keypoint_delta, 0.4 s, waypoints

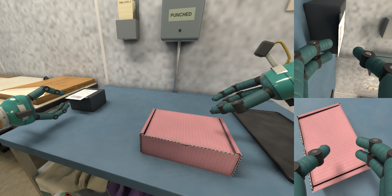R 181 130 256, -62 64 45, 59 0 81, 40, tips 0 -29 146, 12 28 146, -12 28 146. L -322 178 393, 40 10 91, 1 -100 10, 32, tips 0 25 145, 12 -24 146, -12 -25 147. Base. Head 16 23. Camera 265, 0 40 92, 100 0 0

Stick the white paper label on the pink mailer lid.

R499500499499500498504500505t500500500i500500500m500500500 L505513511502496496503473504t500493500i500505500m500508500 B500500500
